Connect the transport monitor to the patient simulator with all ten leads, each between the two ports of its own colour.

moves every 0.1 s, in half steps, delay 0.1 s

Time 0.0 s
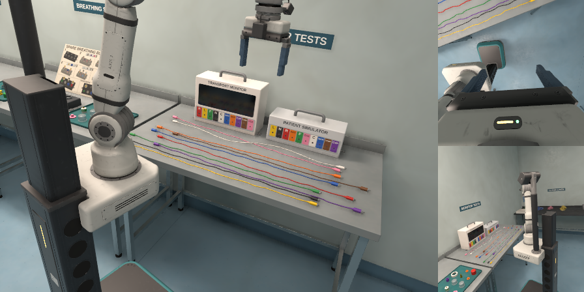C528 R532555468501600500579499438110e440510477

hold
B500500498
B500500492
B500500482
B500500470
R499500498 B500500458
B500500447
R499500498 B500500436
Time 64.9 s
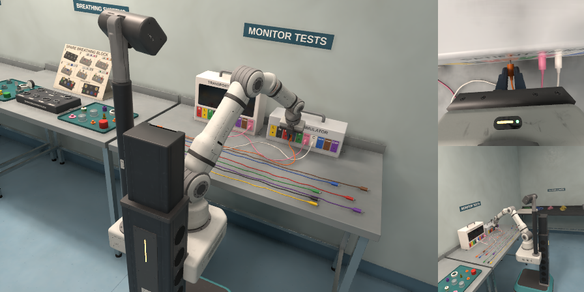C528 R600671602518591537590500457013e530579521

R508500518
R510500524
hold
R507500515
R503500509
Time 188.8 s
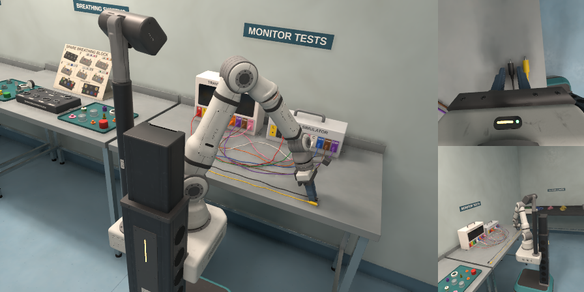C528 R604683498538590480453500412025e519565490

hold
hold
hold
hold
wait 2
R505482509499490503500
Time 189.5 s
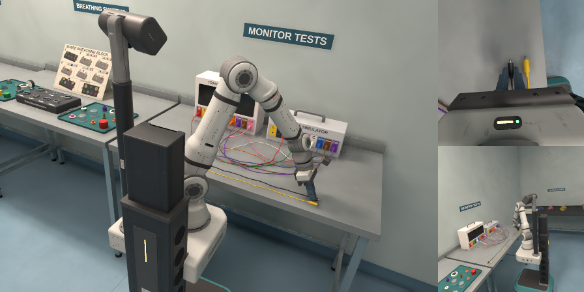C528 R604683499538590481453501412011e519565490

R511462522501480502500
R521452544500472500500
R529456562500466500500
R534462577500464500500
R535468585502464499500
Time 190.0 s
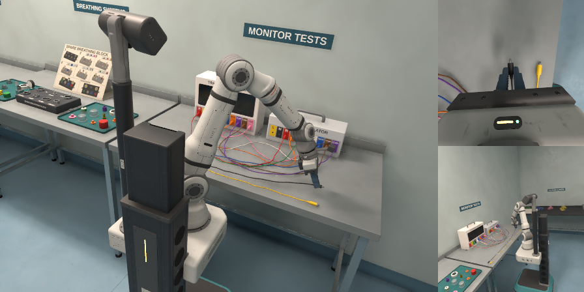C528 R609673510541591489475500403011e516564490

R534474590502464499500
R533480592500464500500
R527482594500464500500
R521486596502464499500
R513488597502464499500
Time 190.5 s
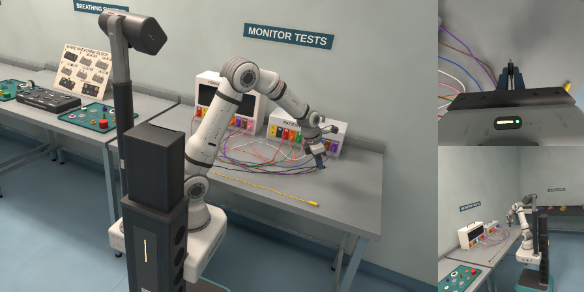C528 R618666535542591503509499400011e521567496

R503490598502464499500
R490492598500464500500
R477494596500464500500
R462496590502464499500
R450496586502464499500
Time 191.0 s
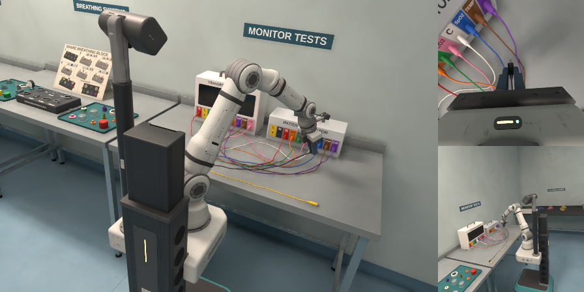C528 R615664561539591517542499409011e524570504

R442498580501464502500
R437502576501464502500
R431504573503464501500
R428504570502464499500
R430508569500464500500
